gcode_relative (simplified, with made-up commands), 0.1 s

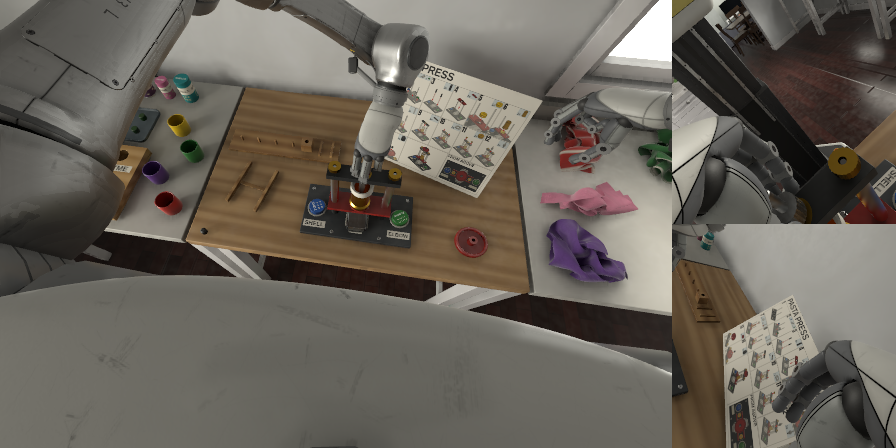R 526 -373 1153, 1 1 -100, 82 57 2, 37, tips 14 24 134, 25 77 135, 7 78 135, -11 43 71. L 497 0 1054, 0 1 -100, 98 -18 0, 24, tips 15 -30 133, 26 -70 135, 6 -72 135, -11 -46 60. Base. Head 9 66. Camera 115 5 1580, 40 6 -91, 15 -99 0

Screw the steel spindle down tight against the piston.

T1 G91 G1 X0.0 Y0.0 Z0.0 A0.0 B0.0 C0.0 S37.6
T2 G91 G1 X0.2 Y0.6 Z-0.3 A0.2 B0.1 C12.1 S26.3
T2 M100 (thumb) 0.0 1.4 0.4
